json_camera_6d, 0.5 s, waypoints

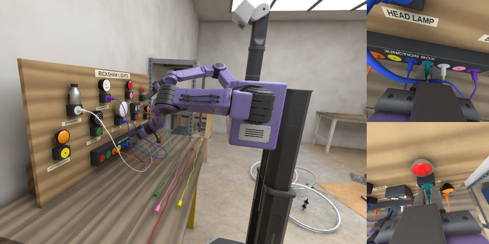R -240 -173 1195, -79 54 29, 21 -20 96, 19. L -294 109 1011, -79 54 29, 21 -20 96, 19. Base. Camera 435, 6 -97 -22
{"right": {"position": [-0.240, -0.173, 1.195], "rotation": [-0.576, -0.816, -0.049, 0.207, -0.204, 0.957], "gripper": 0.019}, "left": {"position": [-0.294, 0.109, 1.011], "rotation": [-0.574, -0.817, -0.045, 0.210, -0.200, 0.957], "gripper": 0.019}, "base": [0.000, 0.000, 0.000]}

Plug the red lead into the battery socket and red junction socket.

{"right": {"position": [-0.172, -0.180, 1.179], "rotation": [-0.567, -0.824, -0.004, 0.277, -0.195, 0.941], "gripper": 0.019}, "left": {"position": [-0.215, 0.074, 0.985], "rotation": [-0.584, -0.808, -0.083, 0.148, -0.207, 0.967], "gripper": 0.019}, "base": [0.000, 0.000, 0.000]}
